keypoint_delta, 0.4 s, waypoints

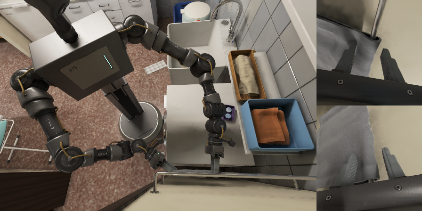R -16 769 -10, 81 15 -57, 0 -96 -26, 46. L 170 770 -10, -10 26 -96, -1 -97 -26, 44. Base. Camera 1042, -11 91 40, 99 12 0

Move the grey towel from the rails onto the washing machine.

R499501501501494498500503501 L500500500500504501500496499 B500500500
